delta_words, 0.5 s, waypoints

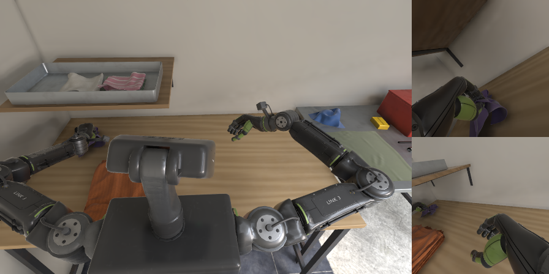R 116 561 683, -70 71 -11, -15 1 99, 38, tips 15 20 124, 21 73 126, 4 74 126, -13 74 122, -27 76 109. L -538 703 825, -16 85 50, 25 52 -82, 0, tips 15 -49 120, 20 -57 125, 4 -55 124, -13 -52 122, -28 -54 110. Base. Camera 777, 1 65 76, 100 -1 0

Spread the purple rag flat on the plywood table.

R right 0 tipaway 0 close 1t500499500m500500500r500501500l500500500 L right 73 away 14 tipnear 1 cw 2t503482490i499517493m500504498r500499500l500500500
